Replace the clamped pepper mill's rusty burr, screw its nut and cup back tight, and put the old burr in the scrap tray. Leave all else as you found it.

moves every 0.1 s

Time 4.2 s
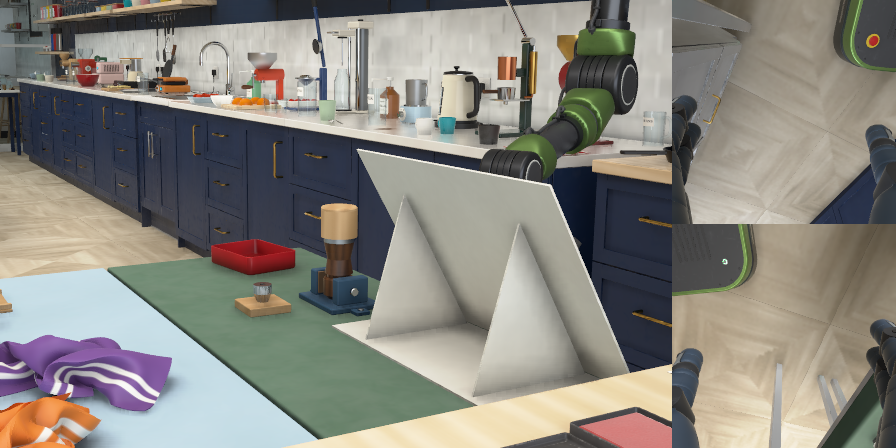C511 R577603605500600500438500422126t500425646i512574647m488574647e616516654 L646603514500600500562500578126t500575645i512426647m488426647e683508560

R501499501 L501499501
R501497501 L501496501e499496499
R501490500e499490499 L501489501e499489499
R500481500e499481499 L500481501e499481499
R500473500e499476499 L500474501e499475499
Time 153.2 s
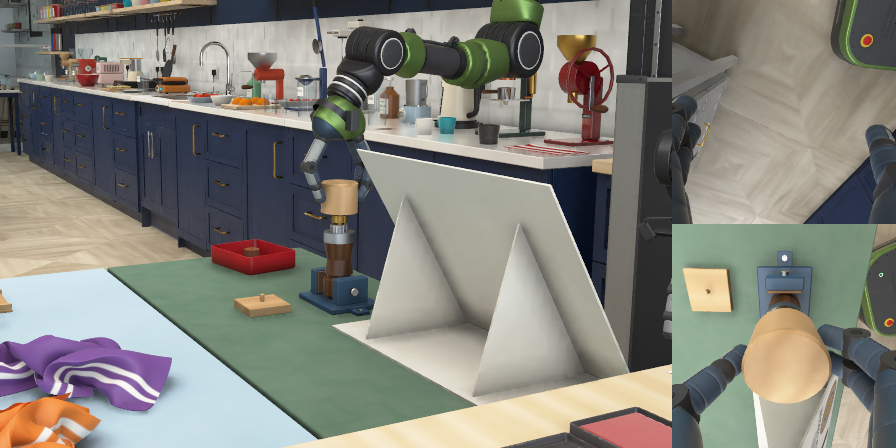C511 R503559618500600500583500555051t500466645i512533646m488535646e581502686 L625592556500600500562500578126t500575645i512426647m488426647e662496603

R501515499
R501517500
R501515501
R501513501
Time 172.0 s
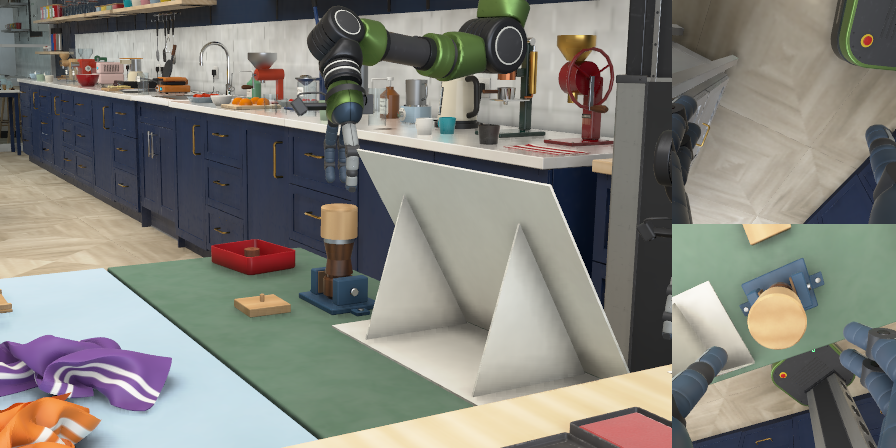C511 R506551620500600500480500598090t500446645i512553646m488553646e574500685 L625592556500600500562500578126t500575645i512426647m488426647e662496603

R538479534
R537486532
R530491526
R522494519
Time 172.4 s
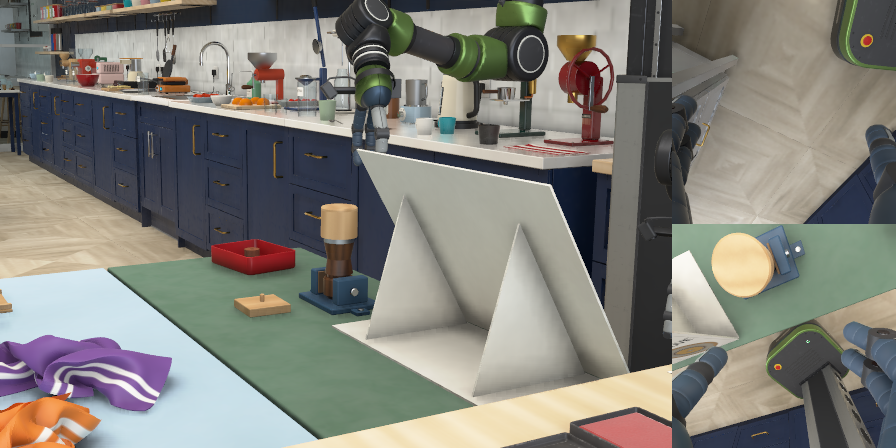C511 R516547629500600500480500598090t500446645i512553646m488553647e585504693 L625592557500600500562500578126t500575645i512426647m488426647e662496603

R513496512
hold
hold
hold
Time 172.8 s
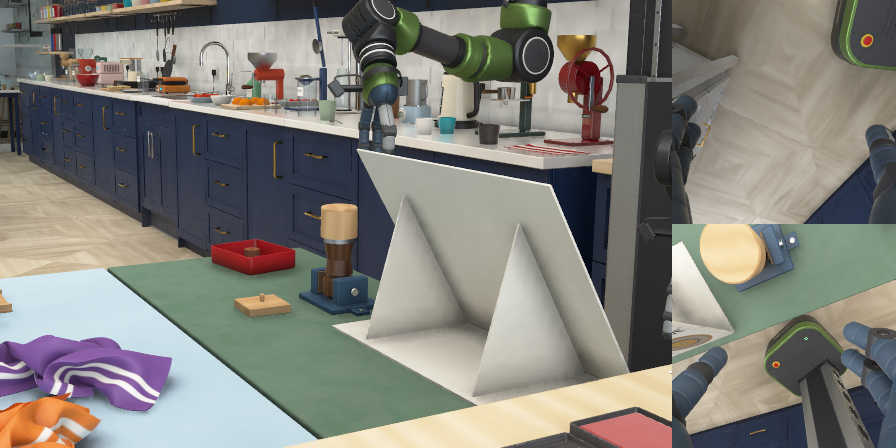C511 R519546632500600500480500598090t500446645i512553646m488553647e588504695 L625592556500600500562500578126t500575645i512426647m488426647e662496603

hold
hold
hold
hold
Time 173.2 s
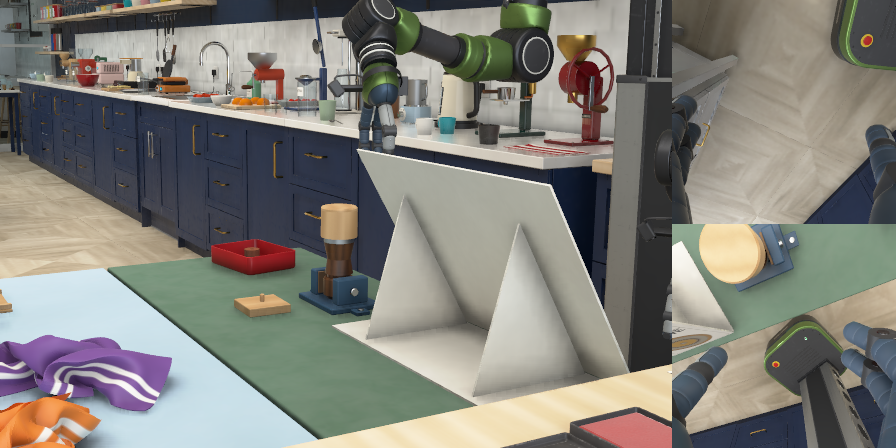C511 R520546632500600500480500598090t500446645i512553646m488553647e588504695 L625592556500600500562500578126t500575645i512426647m488426647e662496603

hold
hold
hold
hold
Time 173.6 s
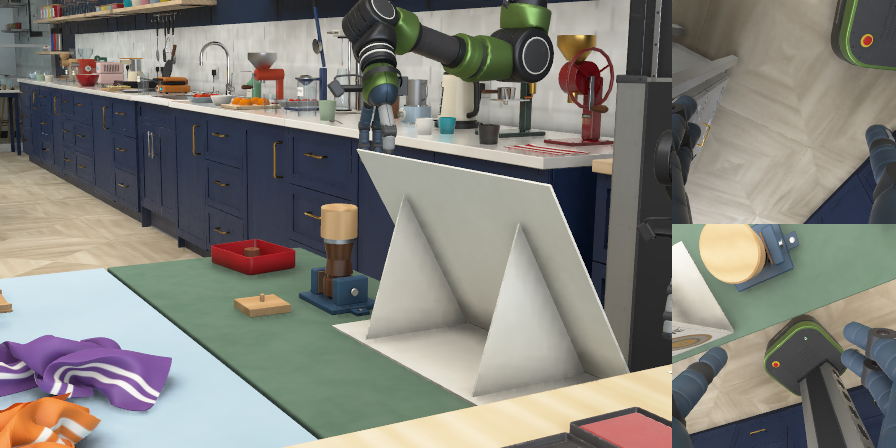C511 R519546632500600500480500598090t500446645i512553646m488553647e588504695 L625592556500600500562500578126t500575645i512426647m488426647e662496603

done
